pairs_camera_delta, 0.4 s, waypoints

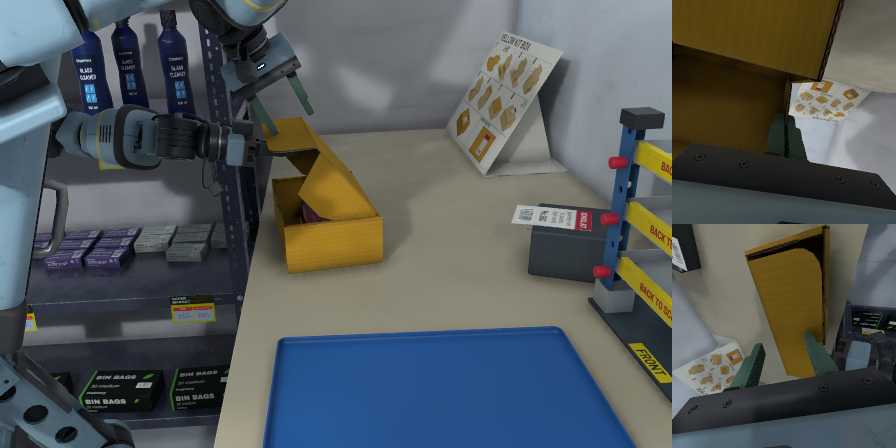R -76 -174 980, 41 68 60, -87 50 4, 55. L -82 -137 1118, 97 7 25, -21 -38 90, 2. Base. Camera 454, -5 -92 -40

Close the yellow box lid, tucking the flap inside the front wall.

R: position x=-1 y=+7 z=+2 rotation rx=-0.1 ry=-0.1 rz=+0.3 grip=+1 | L: position x=+1 y=-1 z=+0 rotation rx=+0.3 ry=-0.6 rz=+0.3 grip=-2 | base forward=+0 left=+0 turn_left=+0.0
